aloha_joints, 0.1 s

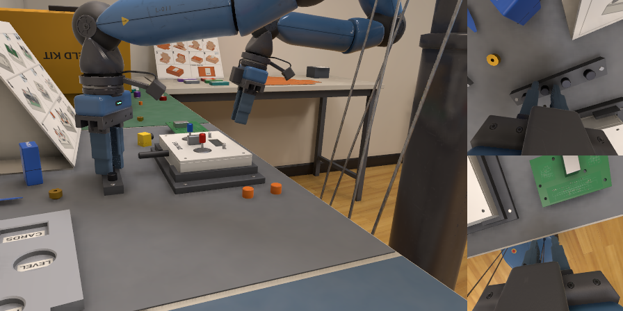R joints 0 -32 128 0 -81 0, 293 -216 58, 25 0 -97, 0 -100 0, 25. L joints -23 36 46 0 -82 -5, 588 1 28, 0 0 -100, -47 -88 0, 25. Torso joints 765. Base. Camera 543 634 238, -26 -92 -30, -96 26 3
[-0.401, 0.626, 0.797, -0.002, -1.425, -0.093, 0.27, 0.001, -0.560, 2.230, -0.001, -1.421, -0.004, 0.26, 0.765, 0.000, 0.000, 0.000]

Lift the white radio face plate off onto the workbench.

[-0.402, 0.611, 0.856, -0.002, -1.467, -0.092, 0.27, 0.001, -0.561, 2.230, -0.001, -1.420, -0.004, 0.26, 0.765, 0.000, 0.000, 0.000]
